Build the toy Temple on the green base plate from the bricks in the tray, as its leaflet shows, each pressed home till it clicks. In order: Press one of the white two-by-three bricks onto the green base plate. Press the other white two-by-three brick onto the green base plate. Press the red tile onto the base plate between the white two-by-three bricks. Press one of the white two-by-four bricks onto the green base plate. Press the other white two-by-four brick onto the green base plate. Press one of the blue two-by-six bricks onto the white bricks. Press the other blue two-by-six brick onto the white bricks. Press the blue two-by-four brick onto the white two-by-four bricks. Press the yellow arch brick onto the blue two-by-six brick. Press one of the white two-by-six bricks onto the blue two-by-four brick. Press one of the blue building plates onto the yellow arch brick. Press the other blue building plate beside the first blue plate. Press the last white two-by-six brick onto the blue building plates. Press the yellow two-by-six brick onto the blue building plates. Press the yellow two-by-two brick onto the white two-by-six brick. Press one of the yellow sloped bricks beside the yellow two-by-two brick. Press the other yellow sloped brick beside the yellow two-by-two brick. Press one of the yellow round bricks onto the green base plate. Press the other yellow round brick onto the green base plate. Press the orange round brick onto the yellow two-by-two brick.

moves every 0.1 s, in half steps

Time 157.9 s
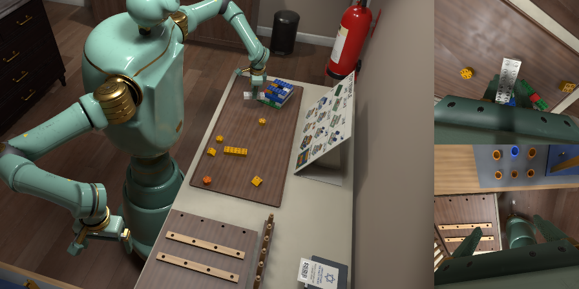C546 R433719366500600500401500511110e370671401 L550751577500600500497500600031e510666629

L533472530500462500500
L534476534500462500500
L534476534500462500500
L536484534500462500500
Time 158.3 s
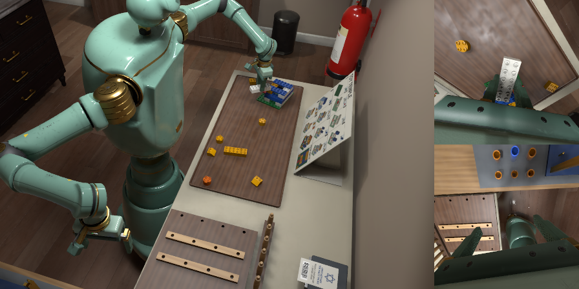C546 R433719366500600500401500511110e370671401 L558746584500600500468500595031e509664630

L538490535500462500500
L539494537502462499500
L539496537501462498500
L538498535499464498500
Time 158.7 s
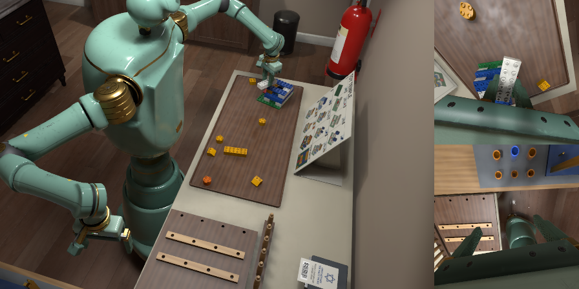C546 R433719366500600500401500511110e370671401 L567745592500600500442500581031e510664629

L539500537500464500500
L537504538500462500500
L537508536501464498500
L528514526501470498500
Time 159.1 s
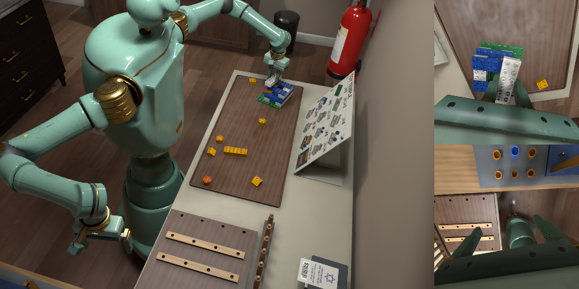C546 R433719366500600500401500511110e370671401 L575747600500600500422500562031e513664627

L517518516500480500500
L506512509500490500500
hold
hold
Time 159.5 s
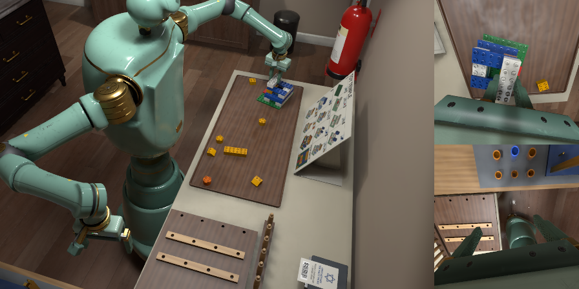C546 R433719366500600500401500511110e370671401 L577749601500600500418500557031e514665626

hold
hold
L502504499
L502508501
L502508499
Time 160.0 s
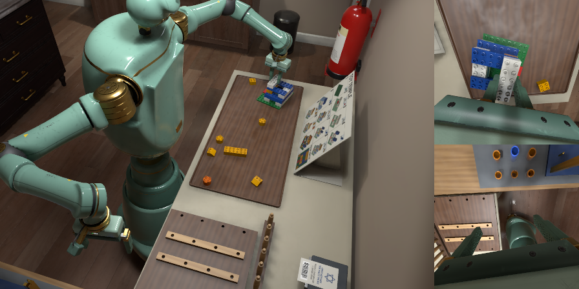C546 R433719366500600500401500511110e370671401 L577750601500600500418500557031e515666625

L500506500
L500504500
L500502500
L500504500
L500506500
L500512500
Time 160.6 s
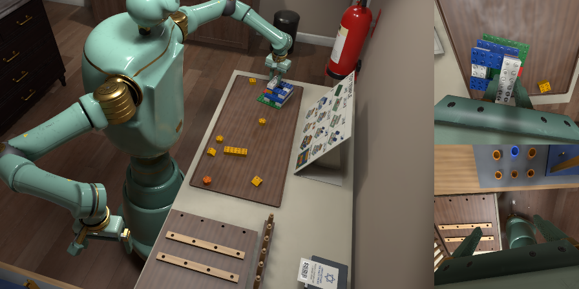C546 R433719366500600500401500511110e370671401 L577751601500600500418500557031e515666625

L500518500
L500522500
L500524500
L500522500
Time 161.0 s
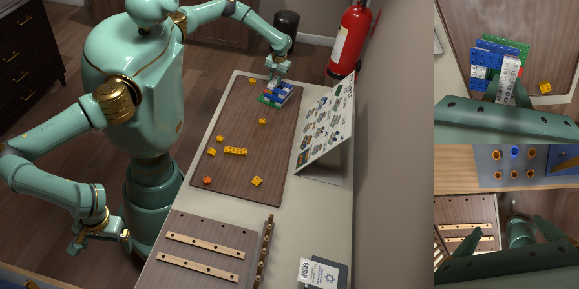C546 R433719366501600501401501511110e370671401 L577752601500600500418500557031e516667624

L498518501
L498510501
L498502501
hold
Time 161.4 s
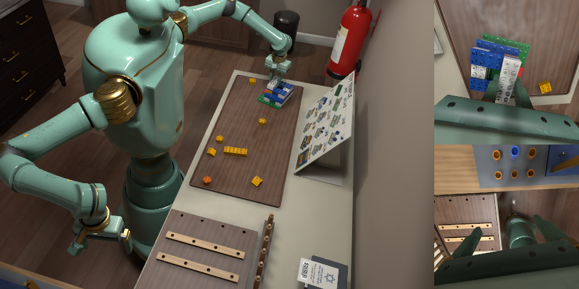C546 R433719366500600500401500511110e370671401 L577752601500600500418500557031e515666625

L500500500
hold
hold
L500500500500502500513
hold
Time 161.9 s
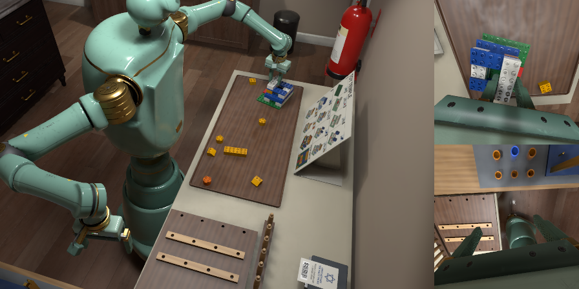C546 R433719366500600500401500511110e370671401 L577752601500600500418500557044e515666625

hold
hold
L498492501
L500478500
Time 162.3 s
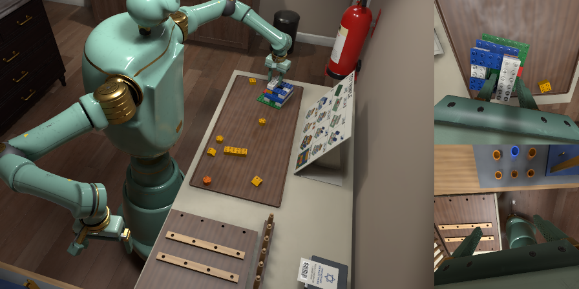C546 R433719366500600500401500511110e370671401 L577751601500600500418500557044e515666625

L495464489500504500500e495482505
L483454469501510502500
L471460446500518500500
L458480422500526500500
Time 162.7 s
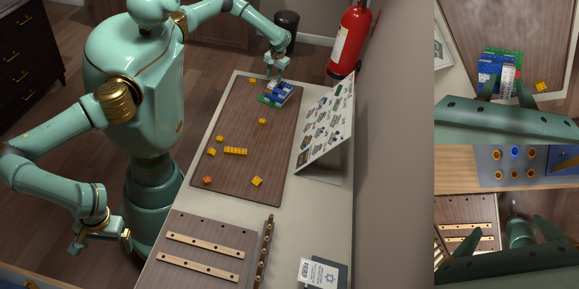C546 R433719366500600500401500511110e370671401 L573742593501600500424500565044e513663627

L452498407501530502500
L451510401499530502500
L451514401498530501500
L451516403500530500500e531498471
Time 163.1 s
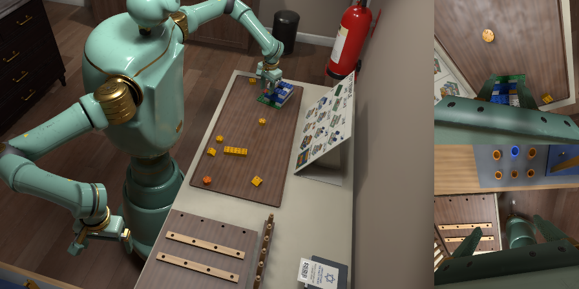C546 R433719366500600500401500511110e370671401 L563744574500600500439500579044e516663624

L449518404500530500500
L451518403500530500500
L451520403498530501500
L452520405498530501500
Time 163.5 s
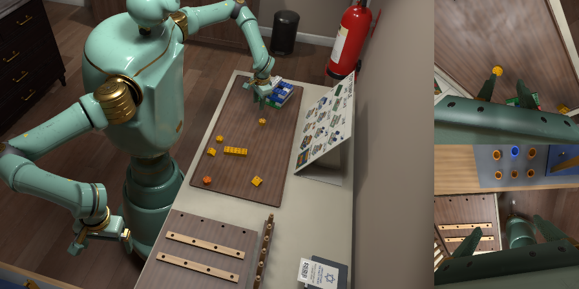C546 R433719366500600500401500511110e370671401 L551749550500600500462500592044e526664614

L452520405500530500500
L452518405500530500500
L449520404498530501500
L451520403498530501500e537514413
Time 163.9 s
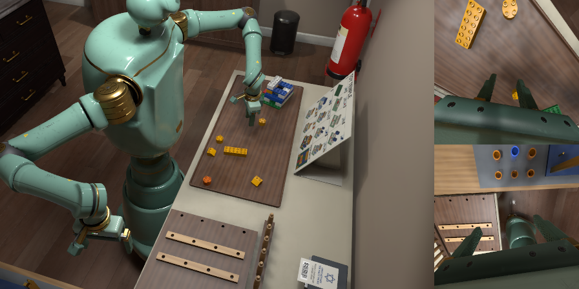C546 R433719366500600500401500511110e370671401 L540753529500600500484500599044e535668598

L452520405500530500500
L452518405500530500500
L453518409498528501500
L458520420498526501500
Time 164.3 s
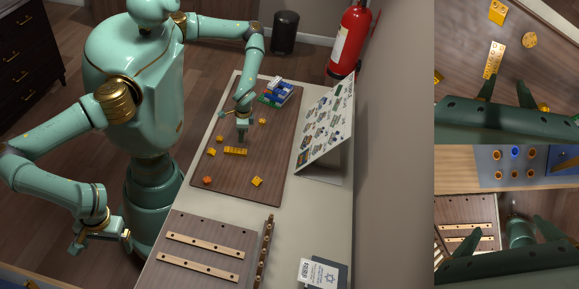C546 R433719366500600500401500511110e370671401 L529757509500600500506500600044e541672576

L469522438500522500500
L481522462500514500500
L489518482498508501500
hold
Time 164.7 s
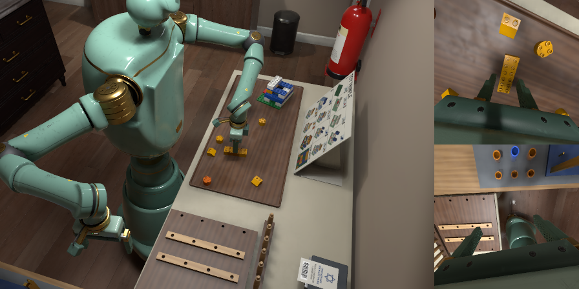C546 R433719366500600500401500511110e370671401 L525762501500600500516500599044e541676566

L500500500
hold
hold
L501506502
L499514504
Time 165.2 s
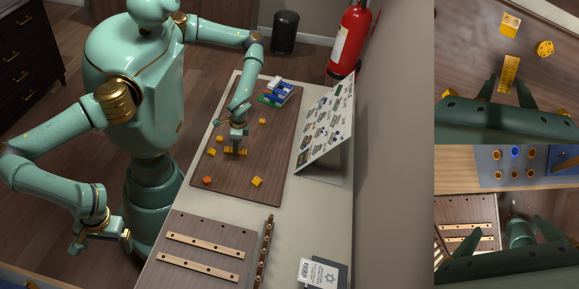C546 R433719366500600500401500511110e370671401 L525762501500600500516500599044e541677566

L499524502
L499530502
L501526502
L498516501
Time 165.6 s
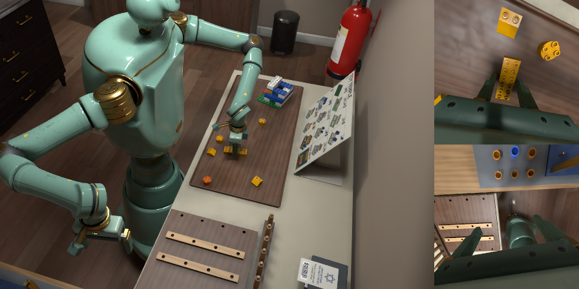C546 R433719366500600500401500511110e370671401 L525768502500600500515500599044e540681566

L500508500
hold
hold
L498498501500500500460
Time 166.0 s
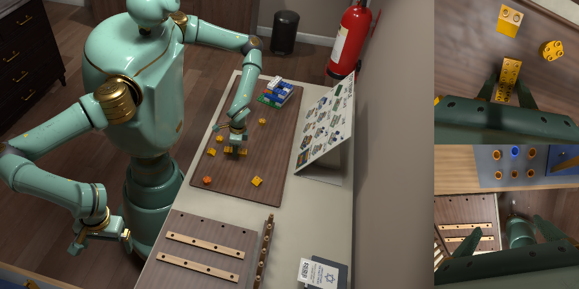C546 R433719366500600500401500511110e370671401 L525769502500600500515500599044e540682565

L498498501500500500460
L500500500500500500461
L500500500
L501498502
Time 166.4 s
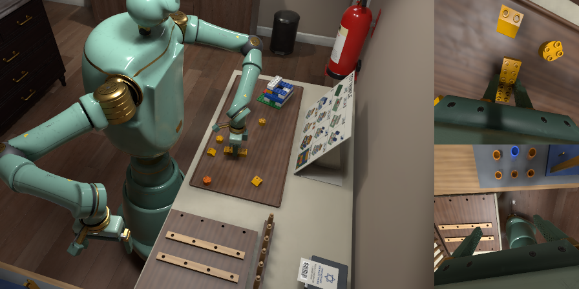C546 R433719366500600500401500511110e370671401 L525769502500600500515500599031e540682565

L504488507500496500500
L510476514500492500500
L526468534500484500500
L540468557500478500500
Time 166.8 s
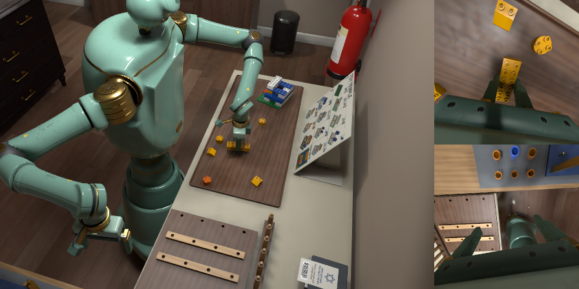C546 R433719366500600501401500511110e370671401 L529764507500600500506500600031e541678570

L551470575500474500500
L558470584500472500500
L560470585500470500500
L560470585502470499500
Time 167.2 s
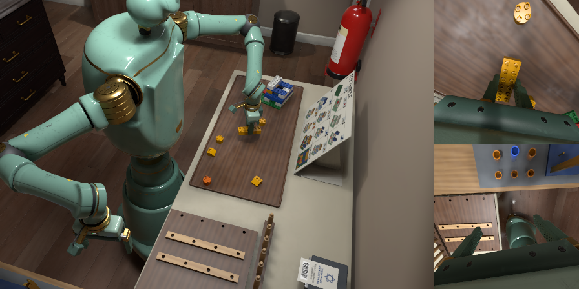C546 R433719366500600501401500511110e370671401 L542757525500600499485501599031e538671589

L560470585502470499500
L560472585500470500500
L561472587500470500500
L563470587502470499500
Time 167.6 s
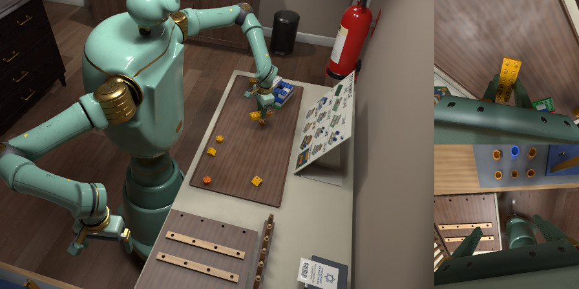C546 R433719366500600501401500511110e370671401 L556751544500600499462501593031e532667605

L560470585502470499500
L560470583500470500500
L560472585500470500500
L561472587500470500500
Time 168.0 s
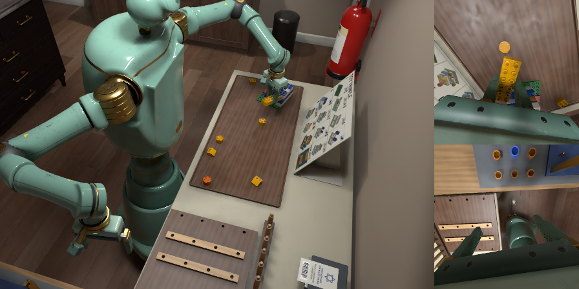C546 R433719366500600500401500511110e370671401 L568745560500600499445501583031e526664614

L561474587502470499500
L561478587502470499500
L563484587500470500500e497492503
L562492583500472500500
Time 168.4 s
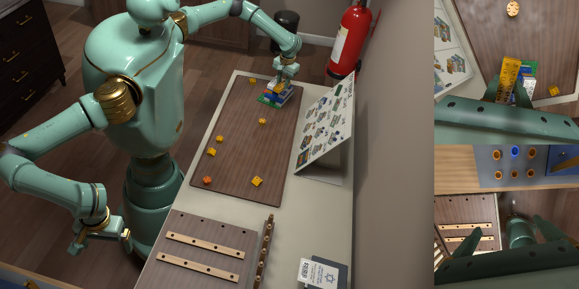C546 R433719366500600500401500511110e370671401 L584741582500600499425500566031e523662617

L552512571502476499500
L540532556501480498500
L521538532501488498500
L506534509
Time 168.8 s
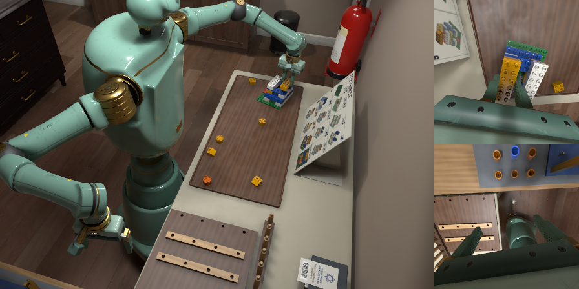C546 R433719366500600500401500511110e370671401 L591747592500600500417500556031e526666614

L500518500
L499506498
hold
hold
L498506499
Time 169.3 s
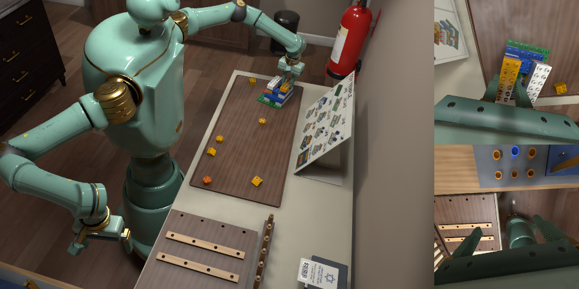C546 R433719366500600500401500511110e370671401 L591749592500600500418500557031e526667613

L496514499
L496512501
L498506501
L500504500
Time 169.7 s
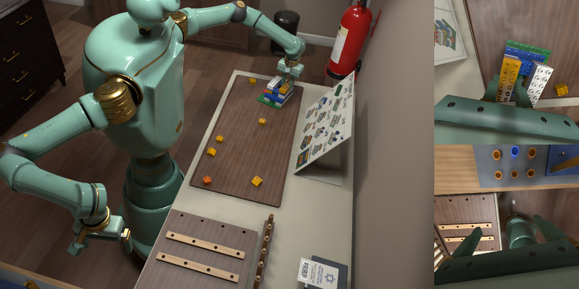C546 R433719366500600500401500511110e370671401 L590751592500600500418500557031e526668613

hold
L500506500
L500508500
L500514500
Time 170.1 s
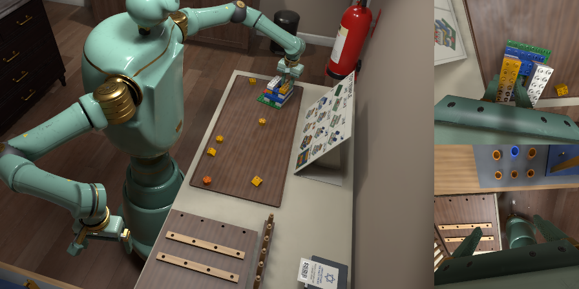C546 R433719366500600500401500511110e370671401 L590751592500600500418500557031e526668613

L500520500
L500524500
L501526502
hold
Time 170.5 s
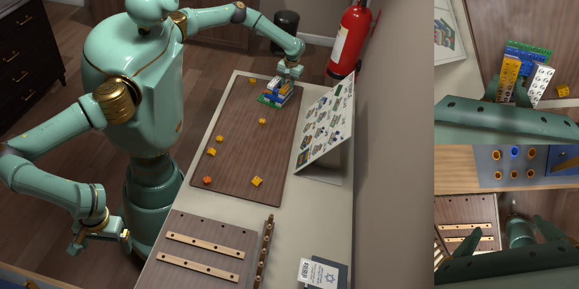C546 R433719366501600501401501511110e370671401 L590752592501600500418500557031e527669612

hold
L500512500
L500504500
hold
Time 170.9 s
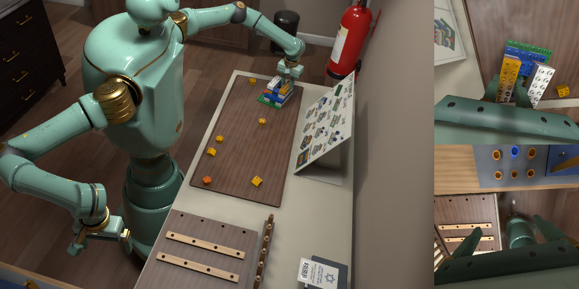C546 R433719366500600500401500511110e370671401 L590752592500600500418500557031e526669612

hold
hold
L500500500500500500500
hold
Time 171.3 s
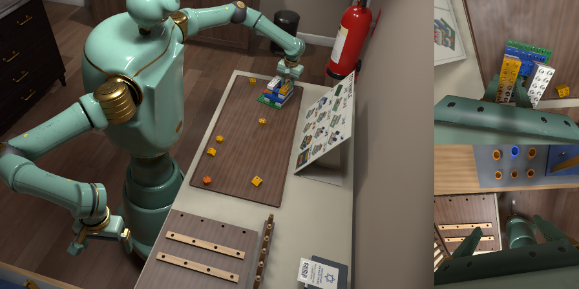C546 R433719366500600500401500511110e370671401 L590752592501600500418500557031e526669613

hold
hold
L500500500500500500513
hold
hold
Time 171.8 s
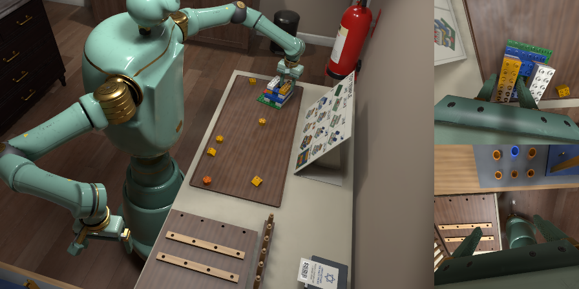C546 R433719366500600500401500511110e370671401 L590752592501600500418501557044e526669613

hold
L498494501
L498484501
L495470505500504500500
L483456515501514502500
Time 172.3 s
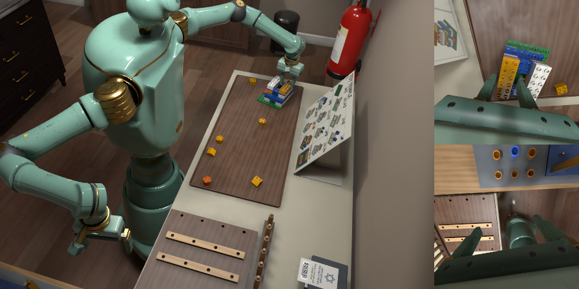C546 R433719366500600500401500511110e370671401 L590748592501600500418501558044e525667614

L469456529501522502500
L452474546498530501500
L443492557498536501500
L439500558501538502500
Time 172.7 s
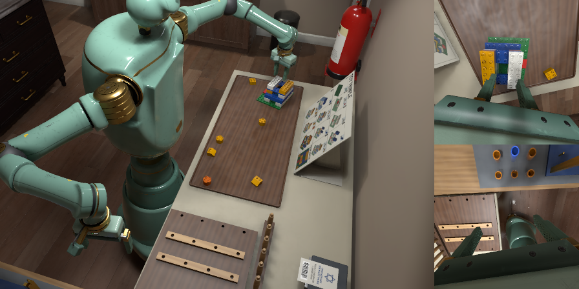C546 R433719366500600500401500511110e370671401 L581742601501600500433501574044e515664625

L441504557501538502500
L441508557501538502500
L441514557501538502500
L442520555501538502500
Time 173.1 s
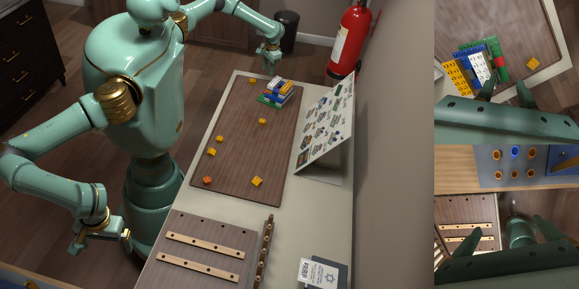C546 R433719366500600500401500511110e370671401 L568744614501600500457500590044e502665634

L442526555501538502500
L446532552500538500500
L452542546500536500500
L466556534501528502500
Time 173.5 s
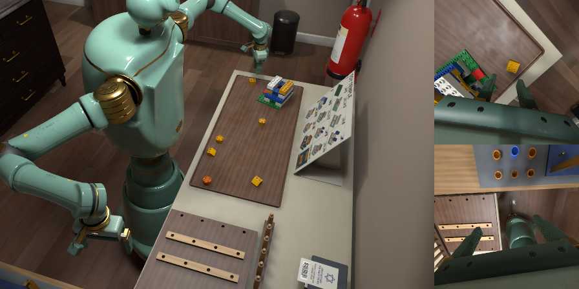C546 R433719366500600500401500511110e370671401 L556751625501600500485500599044e492665639

L479560520501518502500
L492546508500510500500
L499530502
hold
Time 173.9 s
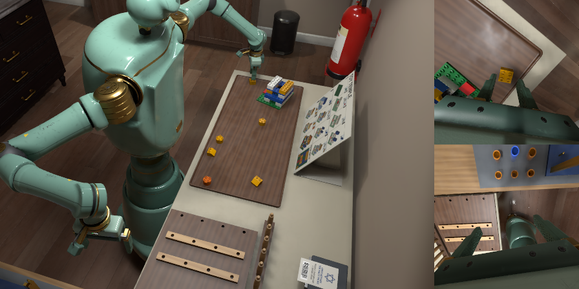C546 R433719366500600500401500511110e370671401 L554762628500600500494500600044e494667638

L500502500
hold
hold
L500506500500498500496
L501514498
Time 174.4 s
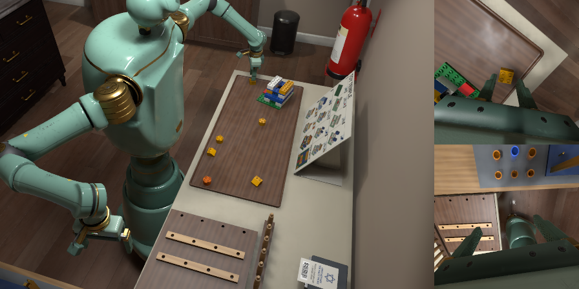C546 R433719366500600500401500511110e370671401 L554762628500600500494500600042e494667638

L501522498
L501526498
L500522500
L500516500
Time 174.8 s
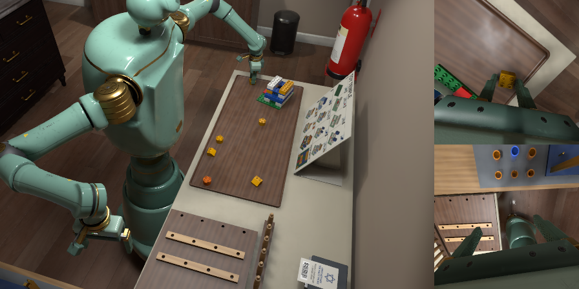C546 R433719366500600500401500511110e370671401 L554768628500600500493500600040e497668636

hold
L500502500
hold
L500500500500500500460
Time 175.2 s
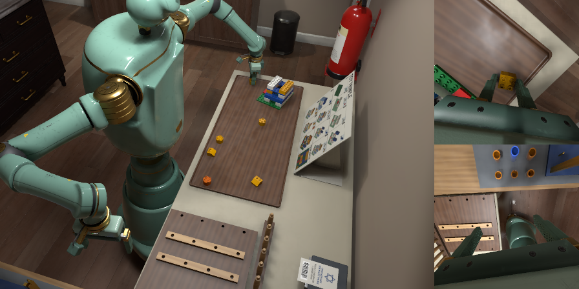C546 R433719366500600500401500511110e370671401 L554769627500600500493500600040e498669636

hold
hold
hold
L498492501
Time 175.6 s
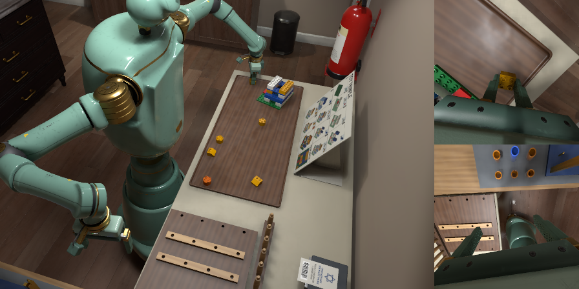C546 R433719366500600500401500511110e370671401 L554769627500600500493500600031e498669636

L498480501
L500462500
L500444500
L505432495500506500500
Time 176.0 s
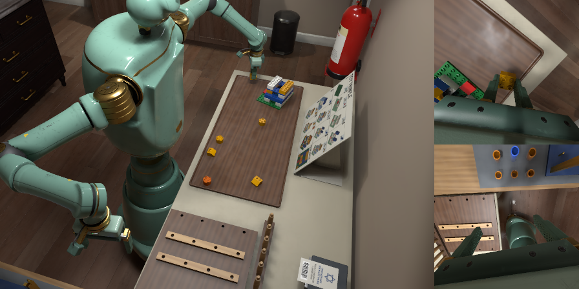C546 R433719366500600500401500511110e370671401 L554759627500600500494500600031e493667638

L514428484500516500500
L525436470501526502500
L536452457501532502500
L542462449498534501500
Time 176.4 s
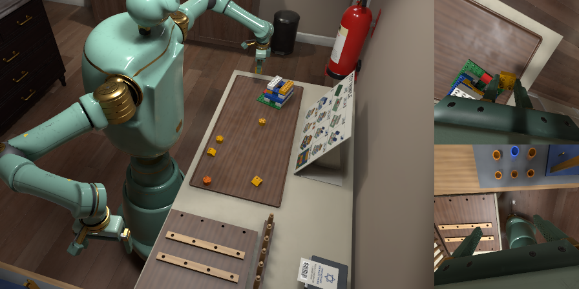C546 R433719366500600500401500511110e370671401 L560747620500600500514500599031e494665638

L544466449500536500500
L546470448500536500500e550492478
L549476445500534500500e552490471
L549486445500534500500
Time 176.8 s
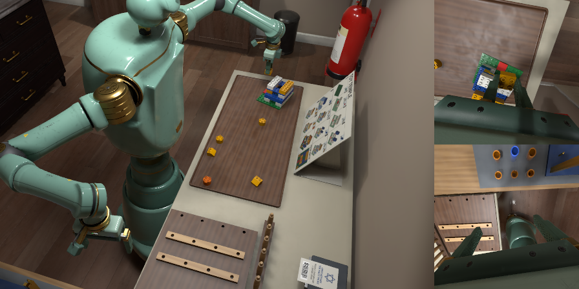C546 R433719366500600500401500511110e370671401 L571741608500600500540500592031e504664633

L544502447500534500500
L537510459500526500500
L521518478500516500500
L508516490499510498500
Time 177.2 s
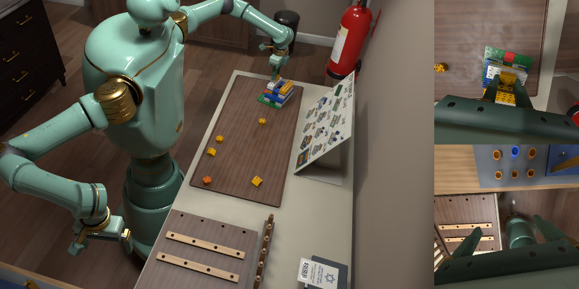C546 R433719366500600500401500511110e370671401 L577744601500600500555500583031e513665627

L501508498
hold
hold
hold
L499504502
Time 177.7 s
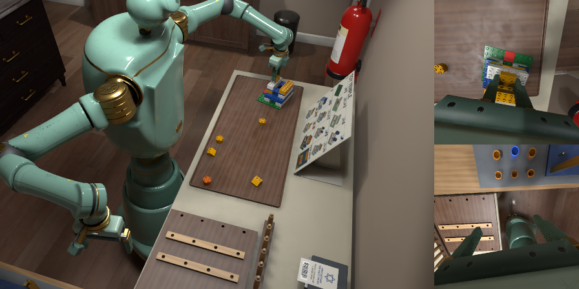C546 R433719366500600500401500511110e370671401 L577744601500600500556500583031e513665627

L499508504
L501506502
L500504500
L500504500
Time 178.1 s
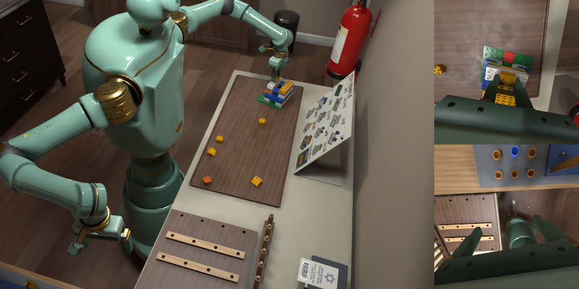C546 R433719366500600500401500511110e370671401 L577746601500600500556500583031e513666626

hold
L500504500
L500506500
L500510500
L500514500
L500516500
